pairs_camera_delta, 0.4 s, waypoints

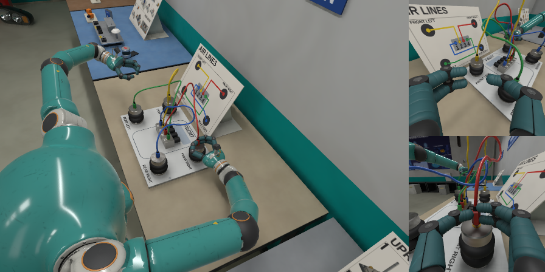R -27 16 1083, -56 -63 54, 82 -39 41, 6, tips 0 -14 130, 12 7 131, -12 11 131. L -324 -292 1276, 87 49 3, -34 65 -68, 30, tips 0 24 130, 12 -23 131, -12 -23 131. Base. Camera 1668, 6 -71 -70

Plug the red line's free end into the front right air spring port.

R: position x=-1 y=+8 z=+7 rotation rx=-0.5 ry=+0.0 rz=+0.0 grip=-6 thumb thumb_x=+0 thumb_y=+18 thumb_z=-13 index index_x=+0 index_y=-15 index_z=-10 middle middle_x=+0 middle_y=-15 middle_z=-9 | L: position x=+0 y=+0 z=+0 thumb thumb_x=+0 thumb_y=+0 thumb_z=+0 index index_x=+0 index_y=+0 index_z=+0 middle middle_x=+0 middle_y=+0 middle_z=+0 | base forward=+0 left=+0 turn_left=+0.0
